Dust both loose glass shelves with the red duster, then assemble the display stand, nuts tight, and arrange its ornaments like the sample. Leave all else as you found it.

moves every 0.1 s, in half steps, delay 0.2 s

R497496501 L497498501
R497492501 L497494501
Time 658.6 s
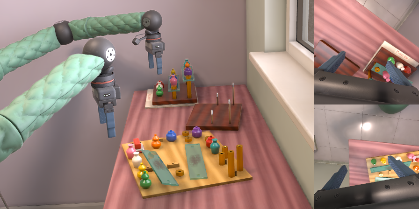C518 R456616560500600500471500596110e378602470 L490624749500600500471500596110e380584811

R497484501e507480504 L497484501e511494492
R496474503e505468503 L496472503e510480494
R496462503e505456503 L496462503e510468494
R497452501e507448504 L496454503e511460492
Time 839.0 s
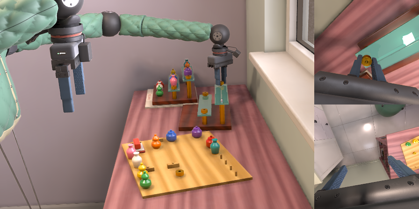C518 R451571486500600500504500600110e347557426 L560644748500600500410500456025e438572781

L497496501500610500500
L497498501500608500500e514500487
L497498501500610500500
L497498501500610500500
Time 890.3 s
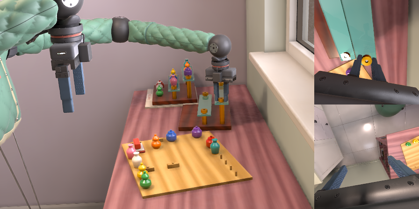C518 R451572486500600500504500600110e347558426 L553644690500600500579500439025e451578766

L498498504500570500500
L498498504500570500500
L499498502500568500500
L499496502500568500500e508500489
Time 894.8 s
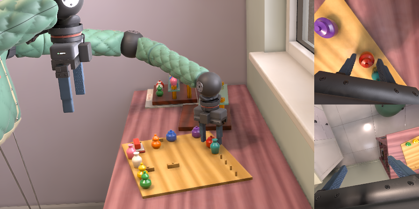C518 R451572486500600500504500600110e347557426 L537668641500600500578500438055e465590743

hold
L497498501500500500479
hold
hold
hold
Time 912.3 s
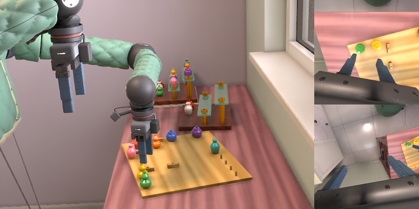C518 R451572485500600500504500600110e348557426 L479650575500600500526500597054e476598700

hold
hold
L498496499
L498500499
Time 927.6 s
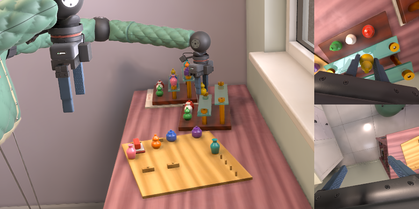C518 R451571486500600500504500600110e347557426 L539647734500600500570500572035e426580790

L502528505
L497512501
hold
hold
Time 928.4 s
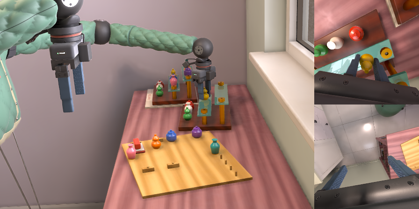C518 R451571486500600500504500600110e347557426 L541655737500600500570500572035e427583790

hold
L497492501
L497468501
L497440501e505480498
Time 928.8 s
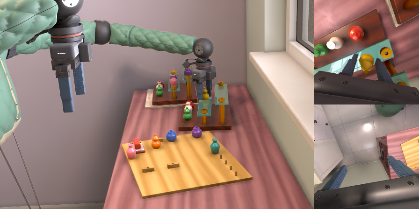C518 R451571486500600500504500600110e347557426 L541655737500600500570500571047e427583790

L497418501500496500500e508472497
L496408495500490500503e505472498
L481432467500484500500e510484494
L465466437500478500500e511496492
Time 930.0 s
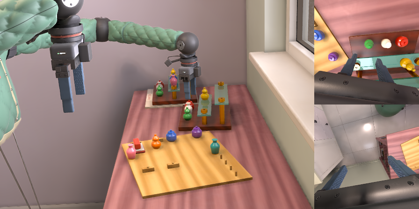C518 R451571486500600500504500600110e347558426 L521644699501600501539499592050e430581787

L449528408498478499500
L448528405498480499500
L449528408500480500500
L451526413500480500500
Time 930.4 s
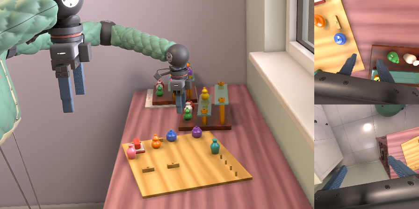C518 R451572486500600500504500600110e347557426 L510650679500600500524500597053e436585781

L458522426497482501500e535522459
L470514450497488501500
L483506476500494500500
L494500495500498500500
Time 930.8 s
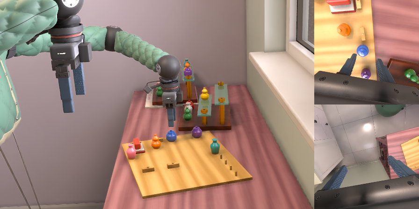C518 R451572486500600500504500600110e347557426 L501656662500600500511500599053e442589775

hold
hold
L499518502
L499540502
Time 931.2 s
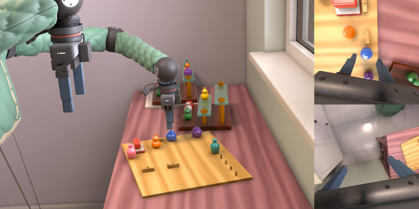C518 R451571486500600500504500600110e347557426 L501656662500600500510500599053e443590774

L499546502
L499542502
L499532502
L499522502
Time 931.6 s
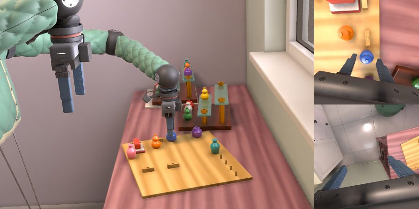C518 R451572486500600500504500600110e347557426 L501665662500600500511500599053e443594773

L498510504
L496504503
hold
L497498501500500500480
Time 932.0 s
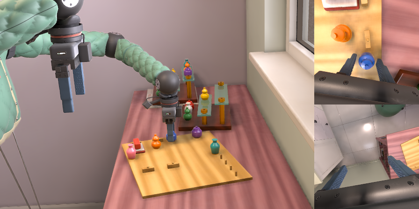C518 R451572486500600500504500600110e347557426 L501669662500600500511500599053e442596773

hold
hold
hold
L499494502
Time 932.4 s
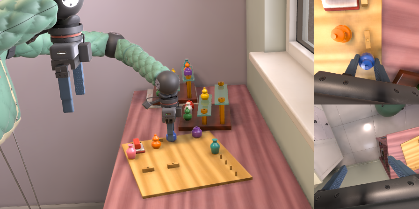C518 R451572486500600500504500600110e347557426 L501669662500600500511500599038e442596773

L499476502e505490498
L499456502e508480497
L499444502e506478501
L497446501e508480497
L497466501
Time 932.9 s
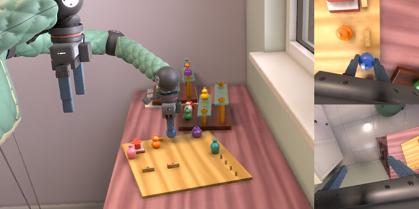C518 R451572486500600500504500600110e347557426 L501660662500600500511500599038e443592773

hold
L499496502
hold
L502496505
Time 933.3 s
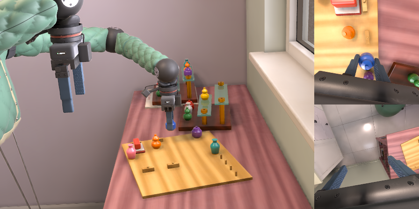C518 R451572486500600500504500600110e347557426 L501657662500600500511500599038e443590774

L514492525
L528488551
L544482575
L553480589
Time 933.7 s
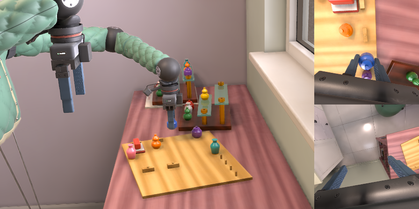C518 R451572486500600500504500600110e347557426 L505656667500600500511500599038e441589776

L556480592e478484525
L555480594e484482518
L558478596e484482518
L558478596e489486512
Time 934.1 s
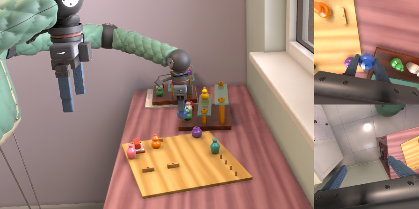C518 R451571486500600500504500600110e347557426 L517653686500600500511500599038e435585782

L556478592
L558478596
L558478596
L555484590
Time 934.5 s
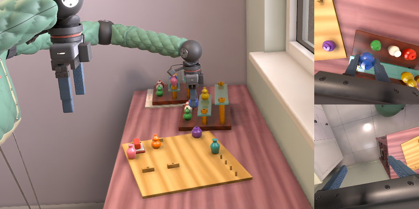C518 R451572486500600500504500600110e347557426 L529648706500600500511500599038e431582786

L539508568e508502493
L523532542e509508491
L511536522
L502526505
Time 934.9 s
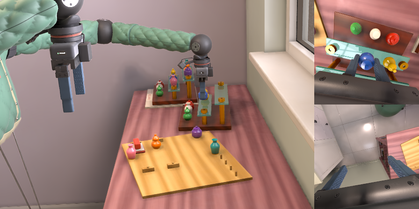C518 R451571486500600500504500600110e347557426 L539650721500600500511500599038e431582787

L497512501
L497504501
L497498501
hold
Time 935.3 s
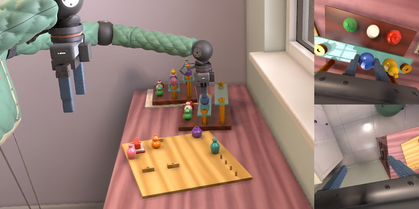C518 R451571486500600500504500600110e347558426 L539654722500600500511500599038e431584786

L497498501500500500512
hold
hold
hold
L499494502
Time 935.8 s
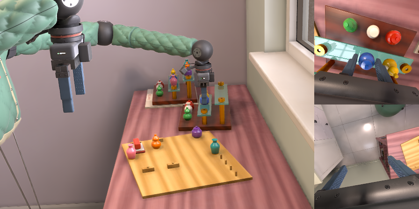C518 R451572486500600500504500600110e347558426 L539654721500600500511500599050e431584786

L499472502
L496448498
L489432490
L476434476
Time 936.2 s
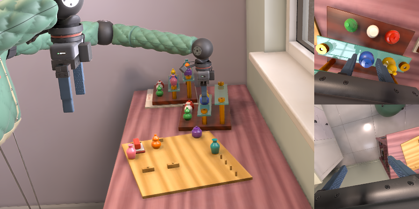C518 R451572486500600500504500600110e347558426 L539649721500600500511500599050e431582787

L458460451e503486499
L440490428
L435506421
L433508417
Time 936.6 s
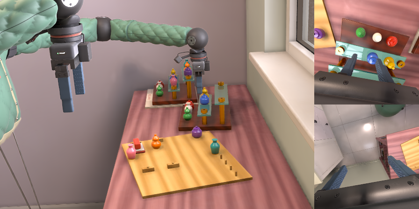C518 R451571486500600500504500600110e347557426 L531641711500600500511500599050e430579788

L433508417
L431508416e516508486
L431506416
L432504419
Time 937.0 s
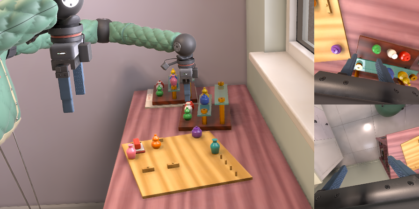C518 R451572486499600500504500600110e347557426 L517643693500600501511499599050e431581787

L432508419
L433508417
L433506417e531514471
L432506419e536508465
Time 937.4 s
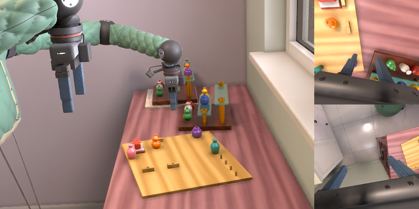C518 R451572486500600500504500600110e347557426 L503645676500600501510499599050e435584782

L432506419
L433506420
L431506416
L431508416497498501500
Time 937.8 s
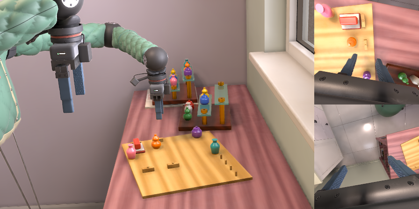C518 R451572486500600500504500600110e347557426 L489646658500600500510500599050e443586775

L431508416
L432508419500500500500e547520436
L433508420e549518428
L439512427e541522434
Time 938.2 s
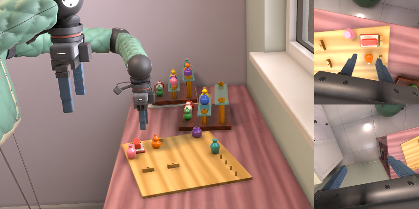C518 R451571486500600500504500600110e347557426 L472649637500600500510500600050e451591764

L457524453
L478532477
L493522496
hold
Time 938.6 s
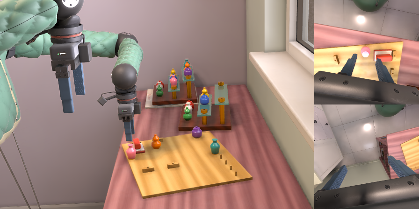C518 R451572485500600500504500600110e347557426 L465654628500600500510500600050e457596754

hold
hold
L500518500
L500540500
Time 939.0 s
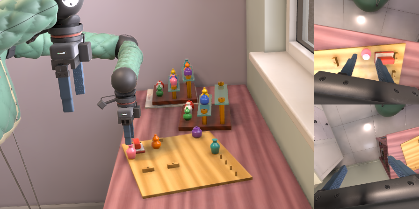C518 R451571486500600500504500600110e347557426 L465655628500600500510500600050e457596754

L497548501
L498540504
L498532504
L499522502
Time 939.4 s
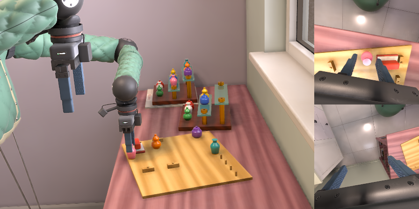C518 R451572486500600500504500600110e347557426 L465664628500600500510500600050e456601754

L498510499
hold
hold
L498498504500500500479
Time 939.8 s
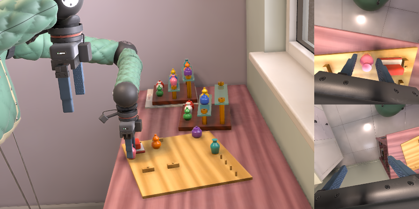C518 R451572486500600500504500600110e347557426 L465667628500600500510500600050e455603753

hold
hold
hold
L497494501
L497476501
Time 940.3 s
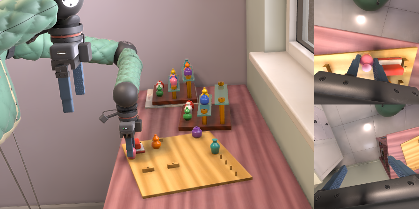C518 R451572486500600500504500600110e347557426 L465667628500600500510500600033e455603754

L499456502e510476498
L499446502e511470501
L499446502e510474498
L497464501
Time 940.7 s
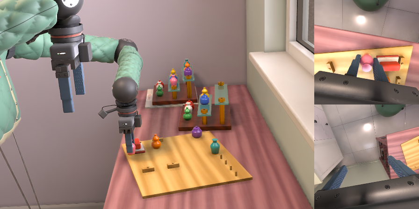C518 R451572486500600500504500600110e347557426 L465660628500600500510500600033e456599754

hold
hold
hold
L509478514
L524460528
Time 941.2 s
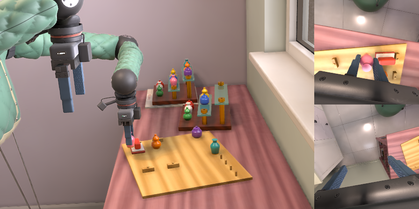C518 R451572486500600500504500600110e347557426 L465656628500600500510500600033e457597754

L546462554
L563480574
L574490586
L575492585e466480548
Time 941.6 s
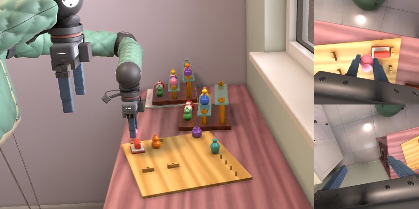C518 R451572486500600500504500600110e347557426 L472650636500600500510500599032e452592763

L579490586e469478542
L575490582e472482537
L575490585e473484534
L575490585e476486528
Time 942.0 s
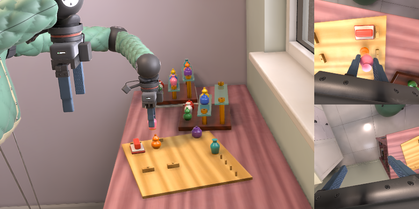C518 R451572486500600500504500600110e347557426 L489649654499600500510500600032e444587773

L576490587e479492523
L576490587e484490517
L574492584e488490514
L575488582
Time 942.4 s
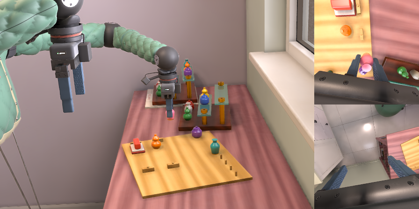C518 R451571486500600500504500600110e347557426 L506647672499600500510500599032e438584780

L575488585
L576488587
L574490584
L571496580e508494493
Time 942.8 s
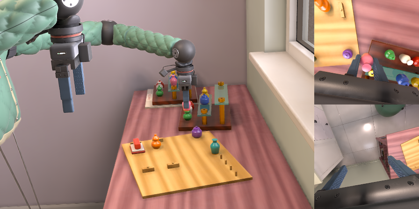C518 R451572486500600500504500600110e347557426 L523645690499600500510500600032e436582782

L553516562
L535536541
L513540518
L503528506
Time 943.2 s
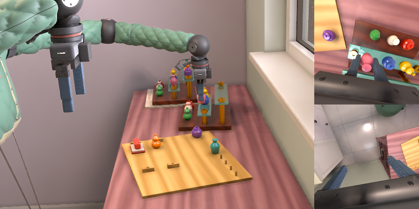C518 R451571486500600500504500600110e347557426 L536647705499600500510500600032e436583782

L497514501
hold
hold
hold
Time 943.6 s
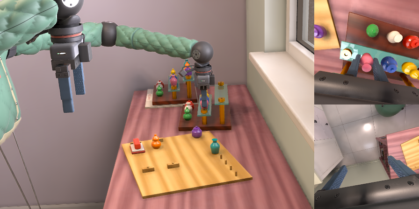C518 R451572486500600500504500600110e347557426 L537653706500600500510500600033e436584782

L499500502500500500512
hold
hold
hold
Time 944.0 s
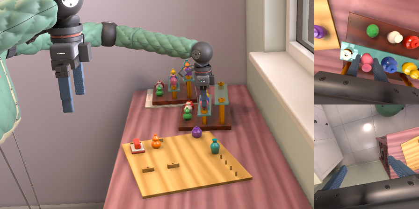C518 R451572486500600500504500600110e347557426 L537653706500600500510500600044e436584781

L497492501
L497472501
L499446502
L499422502e509474496
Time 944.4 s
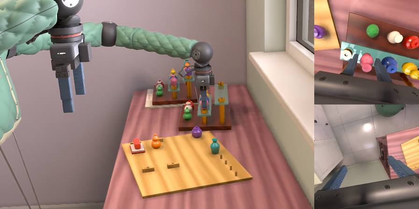C518 R451572486500600500504500600110e347557426 L537651706500600500510500600045e436584782

L498416495e509470496
L499440463e525484479
L500474428500498500503e540496462
L501506408
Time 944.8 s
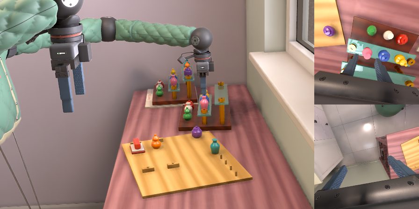C518 R450571486500600500504500600110e347557426 L538636703500600500510500600045e438578781

L501520403
L499526402
L498524404e551520437
L498524404498500499500e550518434
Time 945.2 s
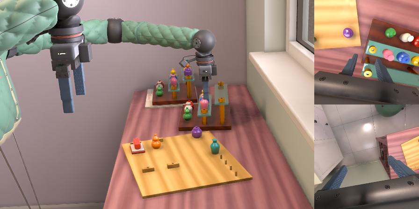C518 R451572485499600500504500600110e347557426 L538640682500600501509499600048e447581771

L499524402e551520429
L499526402e551522425
L501526399e551520420
L502524402
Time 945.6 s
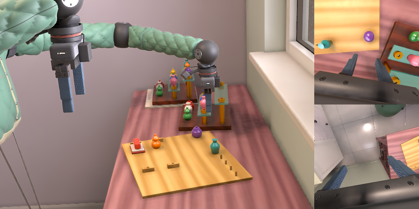C518 R451572486500600500504500600110e347557426 L538645661500600500509500600048e457584758

L500524401500500500503
L500524405
L497524410
L498518427e530514430
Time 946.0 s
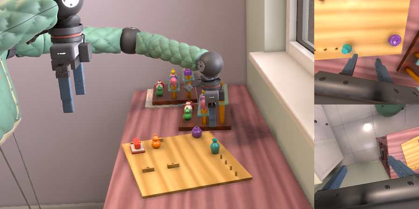C518 R451572485500600500504500600110e347557426 L539651639499600501509500600051e465588742

L500510448
L500502478
L497500494498500499500
hold
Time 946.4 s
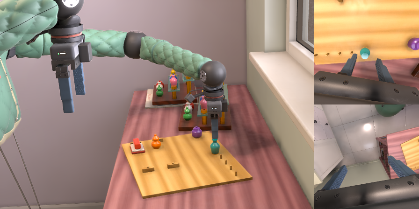C518 R451572486500600500504500600110e347557426 L539655627499600501509500600051e469590733

hold
L499518502
L497538501
L497546501
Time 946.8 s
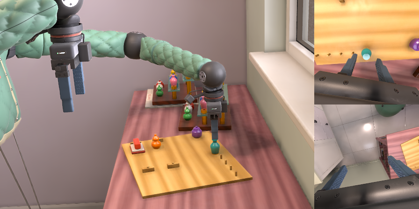C518 R451571486500600500504500600110e347557426 L539656627500600500509500600051e469591733

L497540501
L496532503
L498522504
L499510502
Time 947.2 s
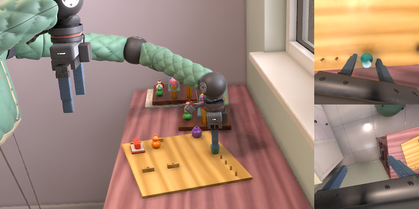C518 R451572486500600500504500600110e347557426 L539666627500600500509500600051e468596732

hold
hold
L498498504500500500478
hold
hold
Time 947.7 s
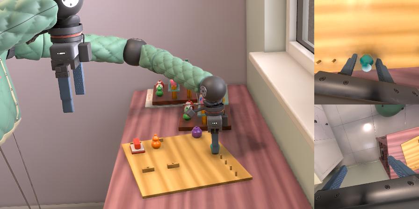C518 R451572486500600500504500600110e347557426 L539667627500600500509500600051e468597732

L497496501
hold
hold
L499486502
L499466502e506484492
